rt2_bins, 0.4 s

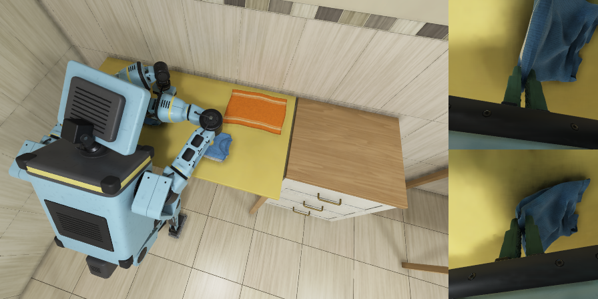R 457 -25 894, 26 9 -96, 0 100 10, 8. L 565 -28 893, -15 10 -98, 2 100 10, 7. Base. Camera -31 -528 1787, 41 12 -90, 26 -96 -1

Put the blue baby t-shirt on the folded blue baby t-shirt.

0 128 130 165 116 128 126 239 128 130 165 116 129 130 245 128 128 128
